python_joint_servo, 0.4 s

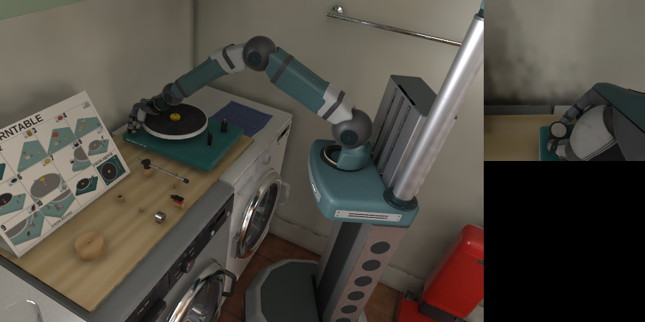R joints 22 57 75 2 44, 770 -256 924, 41 28 -87, 56 -83 0, 11, tips 15 29 124, 16 66 125, 6 45 63. Torso joints 670. Base. Camera 427 886 1678, -5 -80 -60, -100 0 9
arm.servo_j([0.391, 0.999, 1.302, 0.035, 0.767])
arm.gripper.move(0.011)
arm.move_thumb(0.015, 0.029, 0.124)
arm.move_index(0.016, 0.066, 0.125)
arm.move_middle(0.006, 0.045, 0.063)
torso.move(0.670)
base.move(0.000, 0.000, 0.000)

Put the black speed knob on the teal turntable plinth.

arm.servo_j([0.391, 1.002, 1.301, 0.032, 0.767])
arm.gripper.move(0.013)
arm.move_thumb(0.016, 0.027, 0.124)
arm.move_index(0.016, 0.068, 0.125)
